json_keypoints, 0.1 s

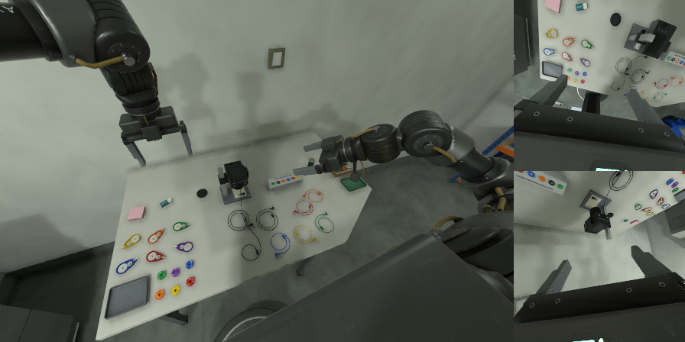R 463 -334 341, 62 54 -57, -67 74 -2, 110. L 562 52 409, 0 0 -100, 0 -100 0, 110. Camera 125 -32 728, 64 -27 -72, -39 -92 0
{"right": {"points": [388.3, -398.2, 409.5, 505.9, -382.3, 342.1, 419.2, -285.5, 339.0]}, "left": {"points": [562.1, 51.6, 529.2, 562.0, -13.4, 409.1, 562.0, 116.6, 409.2]}}

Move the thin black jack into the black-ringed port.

{"right": {"points": [390.0, -391.7, 407.9, 509.5, -374.9, 344.3, 422.1, -278.9, 338.3]}, "left": {"points": [561.7, 51.7, 529.5, 561.7, -13.3, 409.5, 561.7, 116.7, 409.5]}}
